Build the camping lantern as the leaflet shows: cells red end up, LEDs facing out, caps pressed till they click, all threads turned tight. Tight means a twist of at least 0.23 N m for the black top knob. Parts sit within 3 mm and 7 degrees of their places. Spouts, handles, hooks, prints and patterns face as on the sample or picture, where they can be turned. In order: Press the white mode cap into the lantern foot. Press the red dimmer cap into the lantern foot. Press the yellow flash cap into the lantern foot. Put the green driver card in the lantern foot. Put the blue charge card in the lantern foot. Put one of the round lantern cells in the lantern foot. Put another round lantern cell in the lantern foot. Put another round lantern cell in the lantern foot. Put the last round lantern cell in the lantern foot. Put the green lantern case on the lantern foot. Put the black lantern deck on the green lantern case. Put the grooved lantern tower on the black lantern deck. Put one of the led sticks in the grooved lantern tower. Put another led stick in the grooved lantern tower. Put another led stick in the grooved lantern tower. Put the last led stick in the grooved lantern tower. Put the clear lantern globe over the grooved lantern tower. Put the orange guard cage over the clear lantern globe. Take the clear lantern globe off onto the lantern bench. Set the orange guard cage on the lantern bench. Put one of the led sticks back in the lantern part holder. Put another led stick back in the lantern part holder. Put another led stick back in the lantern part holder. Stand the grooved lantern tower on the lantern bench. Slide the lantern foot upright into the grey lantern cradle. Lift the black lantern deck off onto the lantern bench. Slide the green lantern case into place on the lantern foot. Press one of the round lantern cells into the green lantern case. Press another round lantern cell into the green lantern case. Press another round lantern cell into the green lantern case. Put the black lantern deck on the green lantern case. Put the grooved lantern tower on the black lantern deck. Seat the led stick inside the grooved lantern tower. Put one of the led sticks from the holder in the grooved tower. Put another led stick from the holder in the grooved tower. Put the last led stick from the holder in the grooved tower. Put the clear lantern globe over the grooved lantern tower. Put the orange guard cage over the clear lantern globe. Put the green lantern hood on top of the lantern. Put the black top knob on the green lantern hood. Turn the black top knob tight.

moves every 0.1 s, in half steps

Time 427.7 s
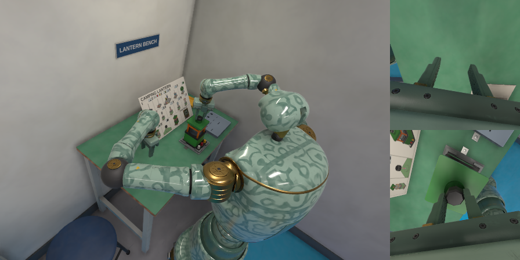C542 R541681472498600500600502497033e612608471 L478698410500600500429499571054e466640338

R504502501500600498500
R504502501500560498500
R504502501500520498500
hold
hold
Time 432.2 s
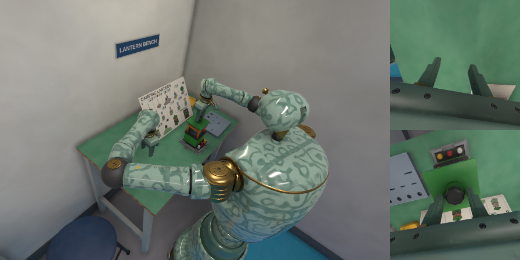C542 R542682472499600500441499419045e613644474 L478698410500600500429499571054e466640339

R500500500502390500500
R500500500502390500500
R500498500502390500500
R500498500502392500500
R502500500500428500500
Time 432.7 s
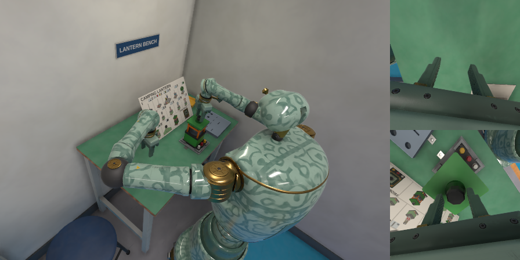C542 R542682472499600501549501413045e611651471 L478698410500600500429499571054e466640339

R502500498500472500500
hold
R500498500500500500484
R500498500
hold
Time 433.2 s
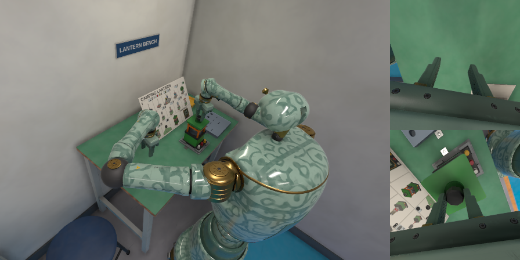C542 R542682472499600500560501420034e610652471 L478698410500600500429499571054e466640339

hold
R500498500500504500500
R500498500500538500494e500494502
R502498500500582500500
R502500498498604500500
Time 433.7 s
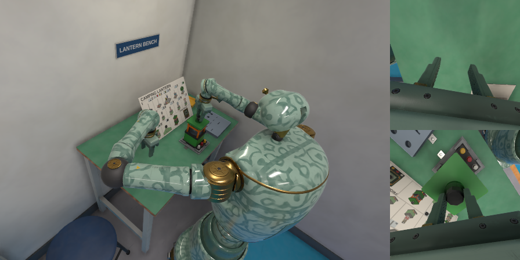C542 R542682472499600501533501406034e611650472 L478698410500600500429499571054e466640339

R502500498498610500500
R502500498498610500500e508470511
R500498498496612499500
R500498498496612501500
R500500498496610501500
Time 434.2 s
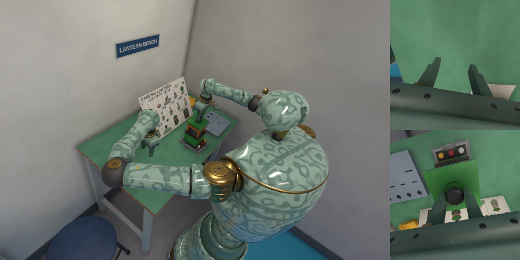C542 R542682472499600502435501424034e613641475 L478698410500600500429499571054e466640339

R500500498496610503500
R500500498496610503500e507476505
R500500498498610502500
R500500498498612502500
R500500498498612502500
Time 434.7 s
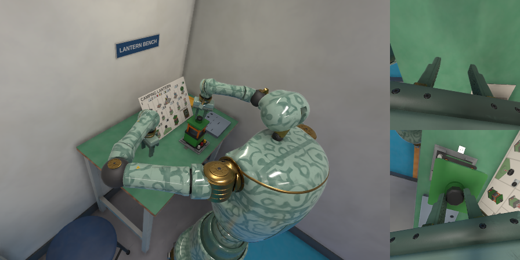C542 R542682472500600501400500507034e614632476 L478698410500600500429499571054e466640339

R500500498498612502500
R500500498498610502500
R500500498500610502500
R500500498500610502500
R500500498500610500500
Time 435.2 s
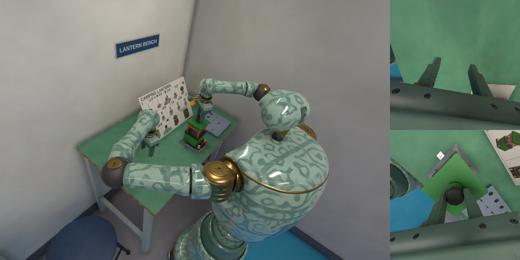C542 R542682472499600500466499594034e615624476 L478698410500600500429499571054e466640339

R500500498500612500500
R502500498500612500500
R502500498500610500500
R502500498500610500500
R502500498500610500500
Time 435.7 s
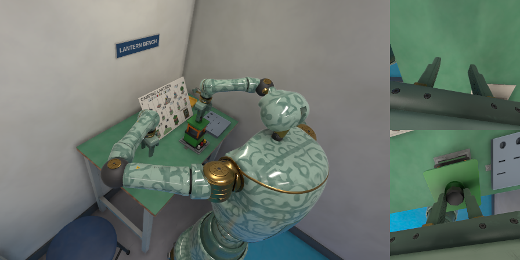C542 R542682472499600501564500576034e614615474 L478698410500600500429499571054e466640339

R502500500500610500500
R502502500500612500500
R502502500500612498500
R502502500500612498500
R504502499500608500500
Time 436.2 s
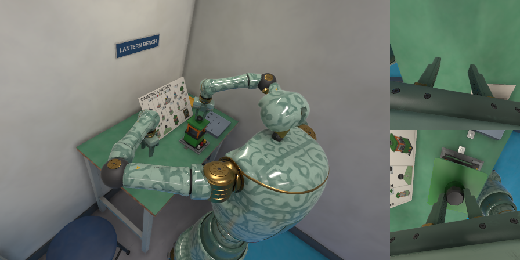C542 R541682472499600501598502482034e612606470 L478698410500600500429499571054e466640339

R504502499500574500500
hold
hold
R504502499500500498500
hold
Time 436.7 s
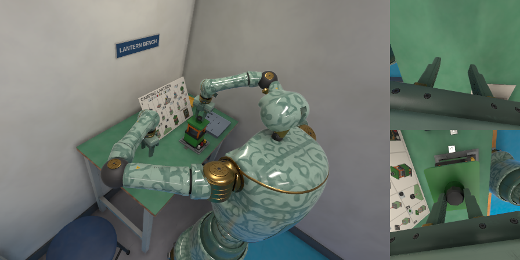C542 R541681472498600501587502451034e611603469 L478698410500600500429499571054e466640339

hold
hold
hold
hold
hold
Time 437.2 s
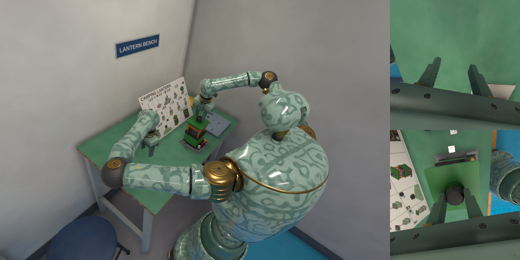C542 R541681472498600501587502451034e611603469 L478698410500600500429499571054e466640339

hold
hold
hold
hold
R502502500500498500512
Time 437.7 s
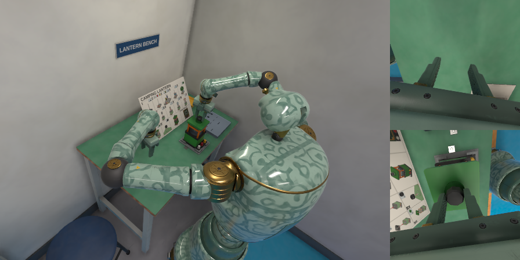C542 R541681472498600501587502451034e611603469 L478698410500600500429499571054e466640339

hold
hold
hold
R500498498500480498500
R502498500500438500500
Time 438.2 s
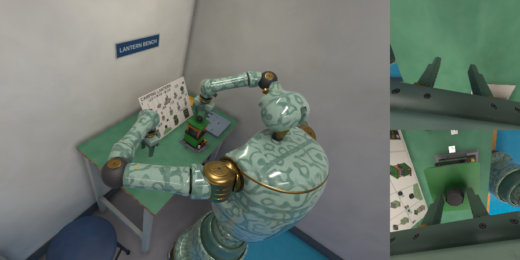C542 R542682472499600501590501456046e611604469 L478698410500600500429499571054e466640339

R502498500500408500500
R500498500500396500500
R500498500500396500500
R500500500500396500500
R500500498500396500500
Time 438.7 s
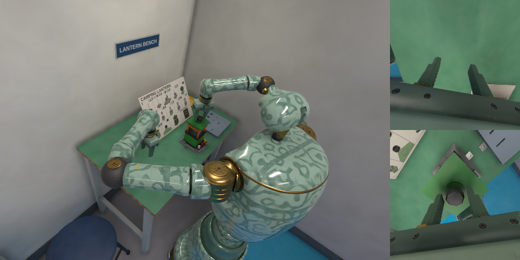C542 R542682472499600501588501547046e613613473 L478698410500600500429499571054e466640339

R500498500500396502500
R500498500500396502500
R502500498500396500500
R502500498502398500500
R500500500502396500500
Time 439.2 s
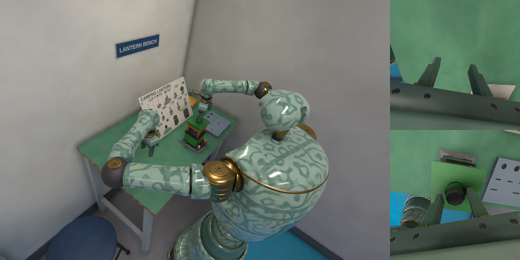C542 R542682472499600501511500599046e615622475 L478698410500600500429499571054e466640339

R500498500500396500500
R500498500500396500500
R500500500500396500500
R500500498502396500500
R500500498502416502500
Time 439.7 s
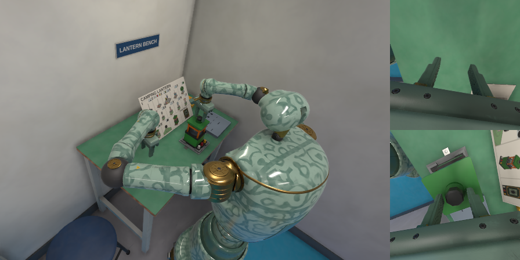C542 R542682472499600500423499564046e615630476 L478698410500600500429499571054e466640339

R500498498500458500500
R502498500500490500500
hold
R502500500500500500483
hold
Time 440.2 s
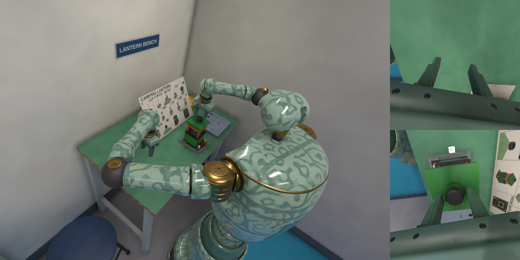C542 R542682472499600501412499548046e615631476 L478698410500600500429499571054e466640339

R500500498
hold
R500500498500514500500
R500500498500544500494
R500500500500566500500
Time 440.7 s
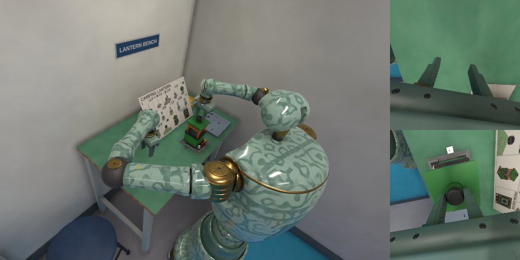C542 R542682472499600501420498561034e615630476 L478698410500600500429499571054e466640339

R500500500498574500500
R500500498498574500500
R500500498498574500500
R500500498498560500500
R500500498498530500500
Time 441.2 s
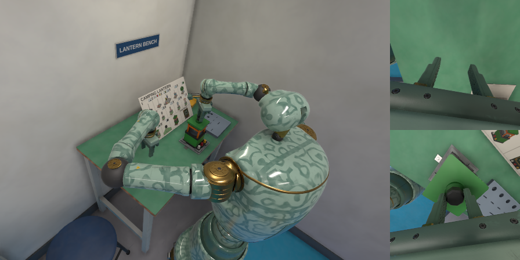C542 R542682472499600501474498597034e615624476 L478698410500600500429499571054e466640339

R500500498498508500500
hold
hold
hold
hold
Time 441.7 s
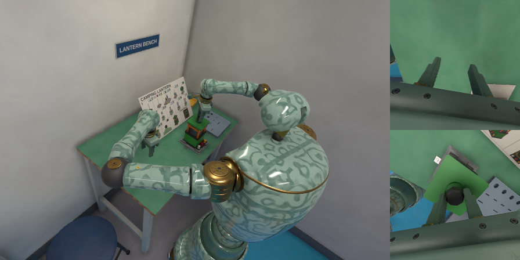C542 R542682472499600501478498597034e615624476 L478698410500600500429499571054e466640339

hold
R500500498498530500500
R500500498498562500500
R500500498498574500500
R500500498498574500500
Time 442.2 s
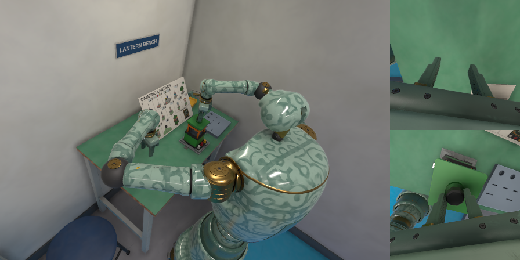C542 R542682472499600501514499599034e615621475 L478698410500600500429499571054e466640339

R502500498498574500500
R502500498498568500500
R502500498498542500500
R500500498498518500500
hold
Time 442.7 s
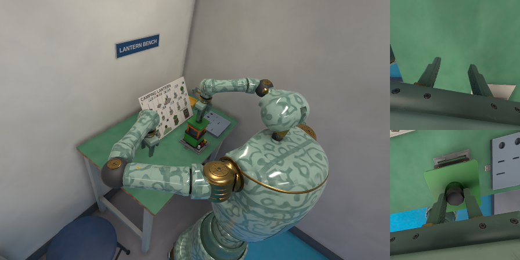C542 R542682472499600502557499582034e614617474 L478698410500600500429499571054e466640339

hold
hold
hold
hold
hold
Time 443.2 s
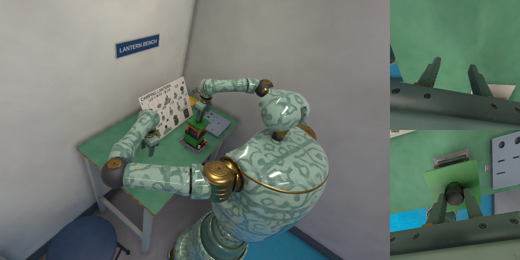C542 R542682472499600501557499582034e614617474 L478698410500600500429499571054e466640339

hold
hold
hold
hold
R502500498498534500500
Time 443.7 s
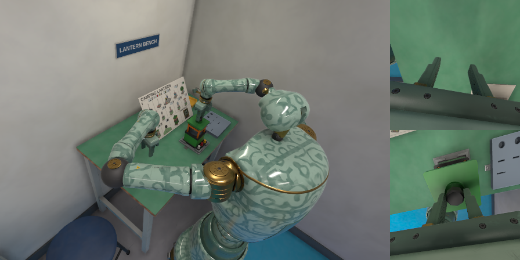C542 R542682472499600501557499582034e614617474 L478698410500600500429499571054e466640339

R502500498498562500500
R502500498498548500500
hold
R500500500
R500500500500504500500
